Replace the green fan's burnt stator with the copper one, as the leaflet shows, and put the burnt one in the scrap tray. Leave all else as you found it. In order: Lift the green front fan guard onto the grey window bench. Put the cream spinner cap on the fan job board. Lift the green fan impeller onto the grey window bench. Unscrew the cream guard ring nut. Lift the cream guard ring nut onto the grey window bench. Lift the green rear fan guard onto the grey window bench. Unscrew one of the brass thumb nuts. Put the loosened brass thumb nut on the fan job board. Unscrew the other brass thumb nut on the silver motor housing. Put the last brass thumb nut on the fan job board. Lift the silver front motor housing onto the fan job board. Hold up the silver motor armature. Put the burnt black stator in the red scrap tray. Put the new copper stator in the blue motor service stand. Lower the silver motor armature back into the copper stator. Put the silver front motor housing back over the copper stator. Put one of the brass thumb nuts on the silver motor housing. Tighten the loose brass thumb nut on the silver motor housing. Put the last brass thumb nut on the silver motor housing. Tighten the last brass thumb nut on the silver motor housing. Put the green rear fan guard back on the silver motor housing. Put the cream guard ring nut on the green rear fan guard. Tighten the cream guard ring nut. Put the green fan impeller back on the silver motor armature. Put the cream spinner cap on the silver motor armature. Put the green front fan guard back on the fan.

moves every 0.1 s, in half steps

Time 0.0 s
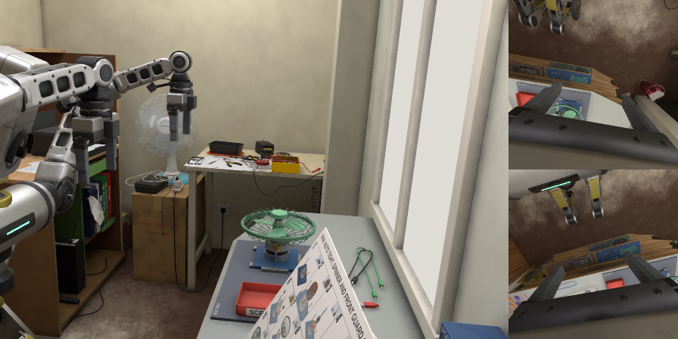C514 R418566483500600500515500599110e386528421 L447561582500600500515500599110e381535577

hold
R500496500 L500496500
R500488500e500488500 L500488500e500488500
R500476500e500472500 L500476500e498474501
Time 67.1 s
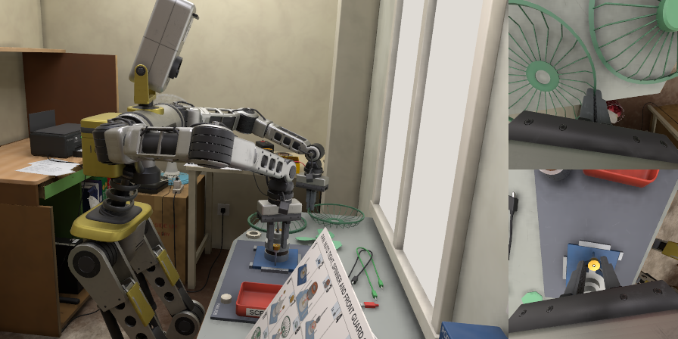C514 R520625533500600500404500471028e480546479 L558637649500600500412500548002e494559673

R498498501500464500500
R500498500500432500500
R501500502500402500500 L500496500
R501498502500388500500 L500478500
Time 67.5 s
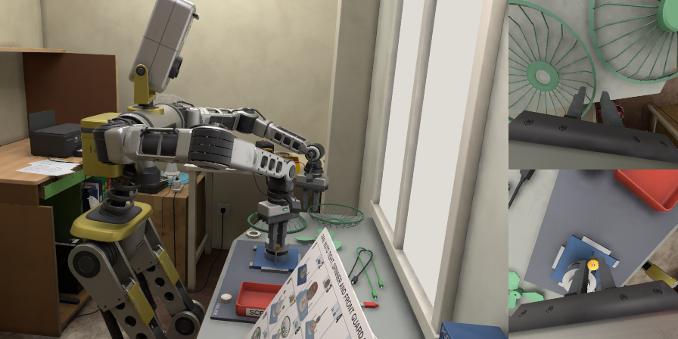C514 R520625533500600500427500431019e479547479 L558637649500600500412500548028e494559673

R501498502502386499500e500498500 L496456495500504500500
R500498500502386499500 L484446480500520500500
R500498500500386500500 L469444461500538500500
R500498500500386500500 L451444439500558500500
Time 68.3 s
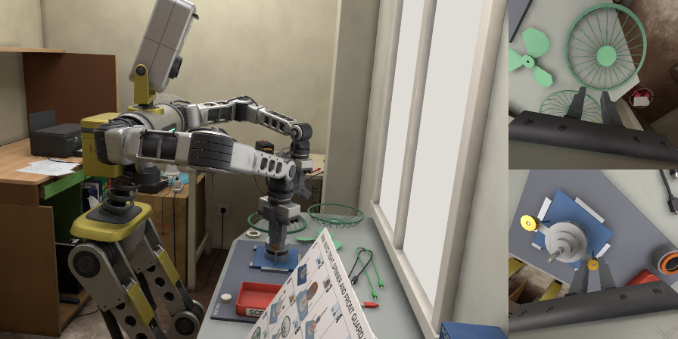C514 R520625534500600500577500436019e479549478 L540615628501600500466500594028e489549678

R500498500500386500500 L427454410498586501500
R500498500500386500500 L428458411500584503500
R502498499500386500500 L432462419501580502500
R502498499500386500500 L444470434501564502500
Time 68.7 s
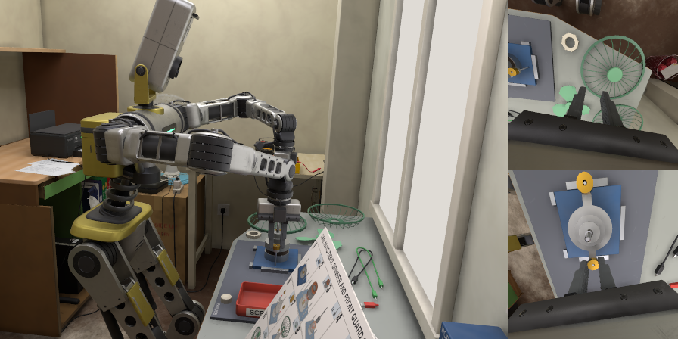C514 R520625534500600500599500514019e479550478 L525605610501600500527499596028e493545674

R502498499500386500500e500498500 L461478452498546501500
R502498499500386500500 L480490475498526501500
R502498499500386500500 L492498491
R503498500500386500500 L499500498
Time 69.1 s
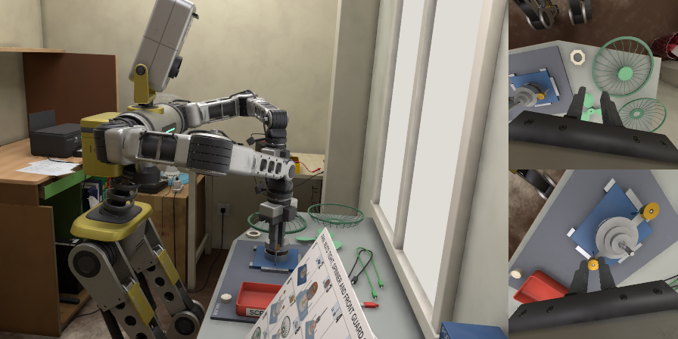C514 R520625534500600500555500583019e479550478 L520602603500600500548500588028e495543671

R503498500500386500500
R503498500500386500500e500498500
R503498500500386500500
R503498500500386500500
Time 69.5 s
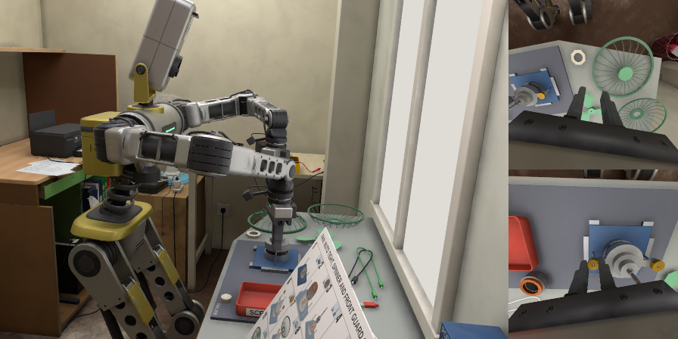C514 R520625534499600500474500597019e479551478 L520602603500600500548500588028e495543671

R503498500502394499500
R503498500502432499500
hold
hold
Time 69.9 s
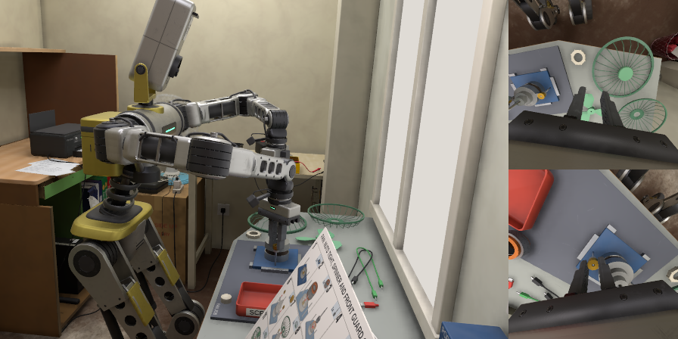C514 R520625533499600500430500572019e479551477 L520602603500600500548500588028e495543671

hold
R500500500500500500500
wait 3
R501500502500516500510
R501498502499538498509
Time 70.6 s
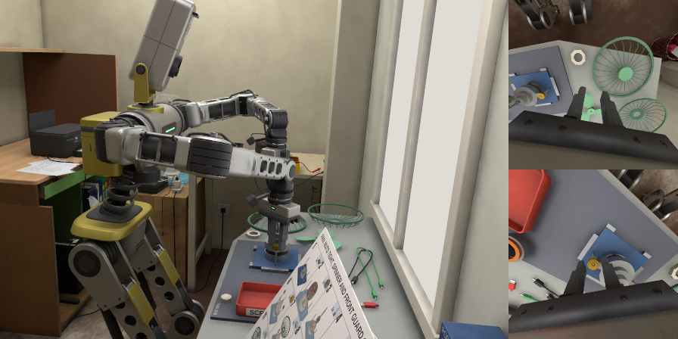C514 R520625534500600500436500577029e479551477 L520602603500600500548500588028e495543671

R500498500500572500500
R500500500500602500500
R500502500500618500500
R500500500500620500500
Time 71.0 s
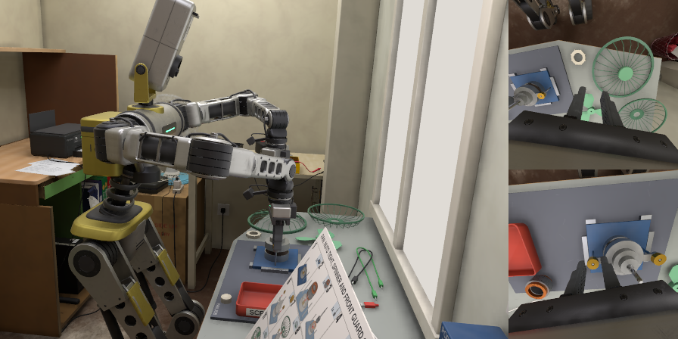C514 R520625534500600500506500600028e479552478 L520602603500600500548500588028e495543671

R500500500500620500500e499494498
R500500500500622500500
R500500500500622500500
R500500500500620500500
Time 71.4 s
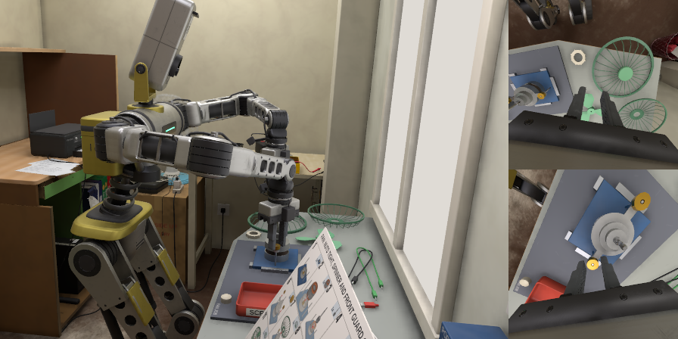C514 R520625534500600500581500558028e479551478 L520602603500600500548500588028e495543671

R500500500500620500500e499496498
R500500500500622500500
R500500500500622500500
R500500500500620500500e500496500
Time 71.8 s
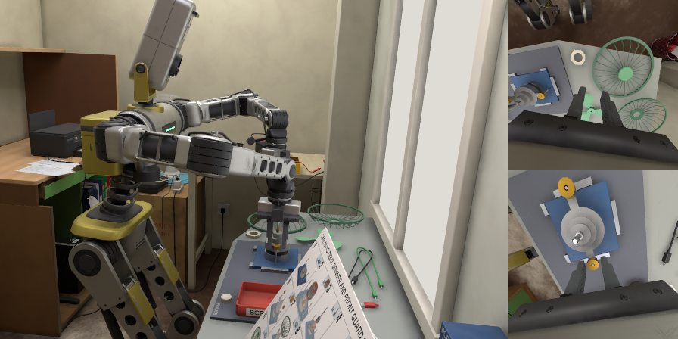C514 R520625534500600500596500473028e479551478 L520602603500600500548500588028e495543671

R500500500500620500500
R500500500499620498500
R500500500500620500500e500494503
R500500500500622500500
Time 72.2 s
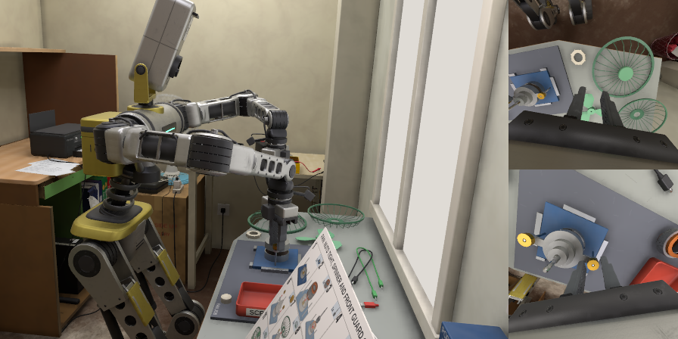C514 R520625533500600500540500408028e479550478 L520603603500600500548500588028e495543671

R500498500500622500500
R500498500500620500500
R500500500500620500500 L500502500
R500502500500622500500
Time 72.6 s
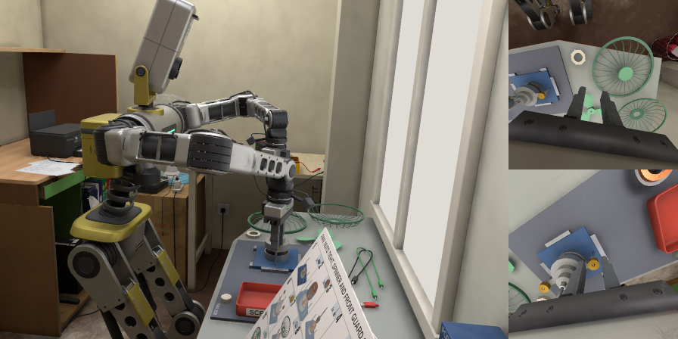C514 R520625534500600500453500412028e479549478 L520602603500600500548500588028e494544671

R500500500500620500500
R500500500500620500500e503494503
R500500500500622500500
R498500501500614500500
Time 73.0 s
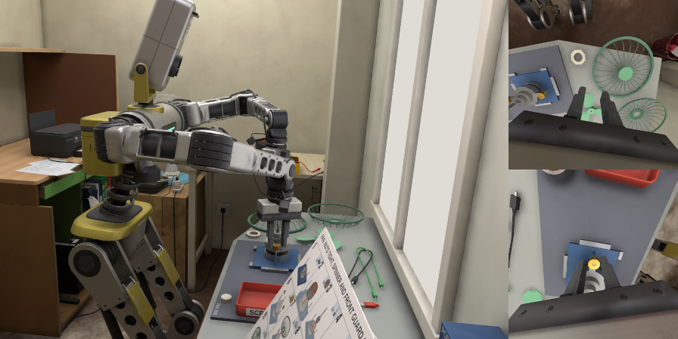C514 R520625534500600500402500481028e479548478 L520602603500600500548500588028e495543671

R498502501500570500500
R500500500500526500500
hold
hold
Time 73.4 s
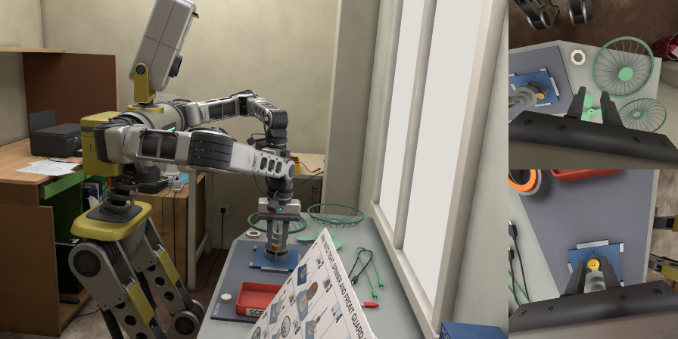C514 R520625534500600500400500502028e479548478 L520602603500600500548500588028e495543671

R500500500500484500486
R500500500500464500500
R500500500500432500500
R502500499500404500500e500500500
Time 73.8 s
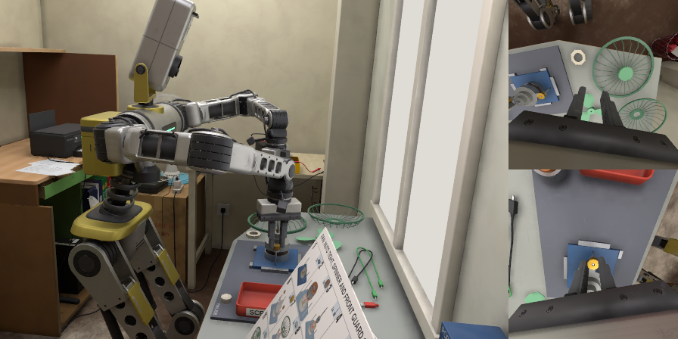C514 R520625534500600500406500466019e479549478 L520602603500600500548500588028e495543671

R502500499500390500500
R502500499500388500500
R500500500500388500500
R500500500500388500500
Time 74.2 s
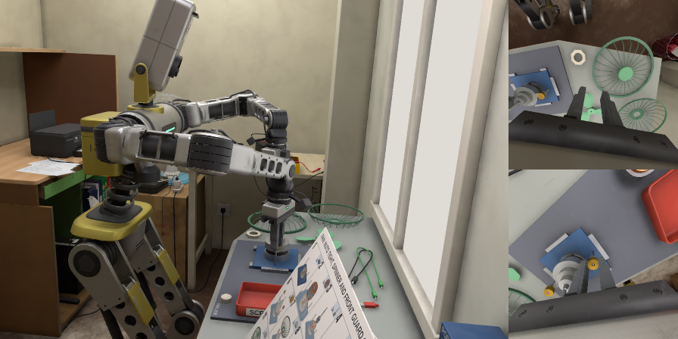C514 R520625534500600500461500408019e479550478 L520602603500600500548500588028e495543671

R502500499500388500500e500498500
R503500500500388500500
R501500502500388500500
R501500502502388499500
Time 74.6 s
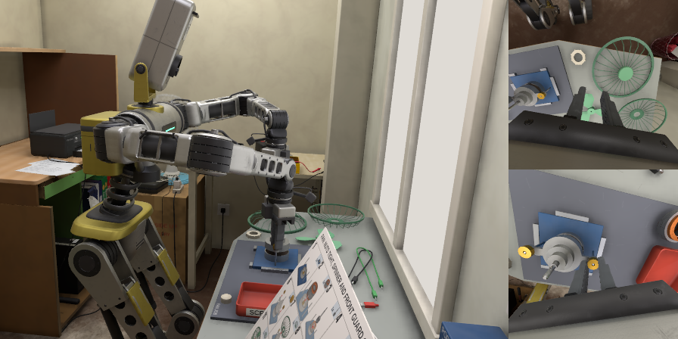C514 R520625534499600500542500409019e479550478 L520602603500600500548500588028e495543671

R501500502502388499500
R501500502500388500500
R501500502500388500500e499498498
R501500502502388499500
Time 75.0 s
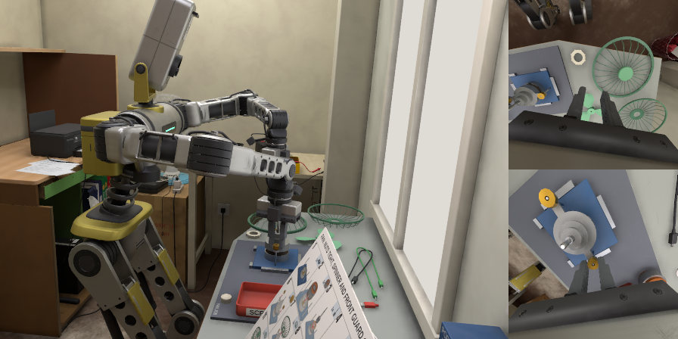C514 R520625533500600500595500469019e479550478 L520602603500600500548500588028e495543671

R501500502502388499500
R501500502500388500500
R501500502500388500500
R501500502500388500500e499498498
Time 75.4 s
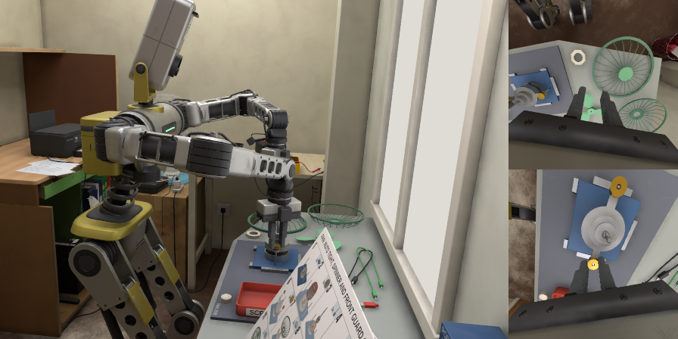C514 R520625534500600500587500549019e479551477 L520602603500600500548500588028e495543671

R500500500500388500500
R500500500500388500500
R500500500500388500500
R500500500500388500500
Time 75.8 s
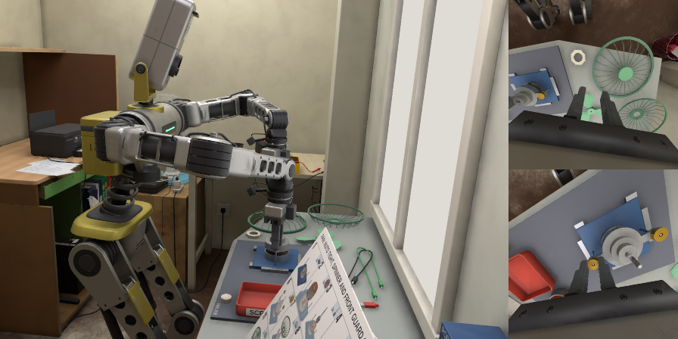C514 R520625534500600500523500597019e479551477 L520602603500600500548500588028e495543671

R500500500500388500500e500498500
R500500500500388500500
R500500500500388500500
R500500500500394500500
